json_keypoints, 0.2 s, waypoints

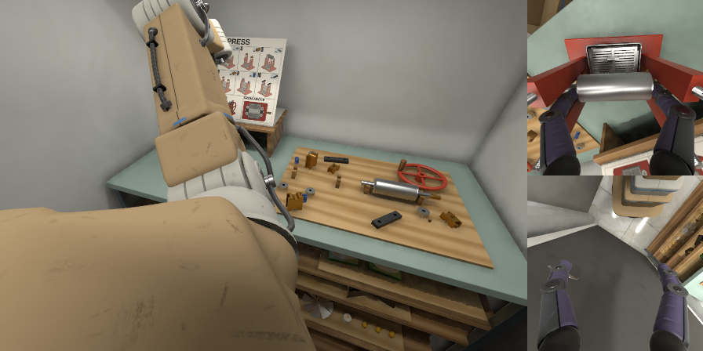R 347 -215 298, 0 0 -100, 0 100 0, 126, tips 0 -74 146, 0 74 147. L -3 765 130, 0 0 -100, -56 83 0, 107, tips 0 61 147, 0 -62 147. Base. Head 80 36. Camera 45 92 479, 14 79 -59, 99 -17 0
{"right": {"points": [346.7, -215.3, 418.0, 346.5, -288.3, 297.9, 346.6, -142.2, 298.0], "thumb": [0.0, -74.4, 146.1], "index": [0.0, 73.6, 146.7]}, "left": {"points": [-3.0, 764.7, 250.1, -38.4, 817.8, 130.3, 32.7, 712.9, 129.9], "thumb": [0.0, 61.5, 146.6], "index": [0.0, -61.9, 146.9]}, "base": [0.0, 0.0, 0.000], "head": [1.399, 0.632]}

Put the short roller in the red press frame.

{"right": {"points": [346.7, -215.4, 418.1, 346.6, -288.2, 297.9, 346.7, -142.1, 298.2]}, "left": {"points": [-4.0, 766.5, 247.2, -35.3, 812.4, 127.0, 28.2, 720.2, 127.4], "thumb": [0.0, 24.0, 145.5], "index": [0.0, -3.5, 138.5]}}
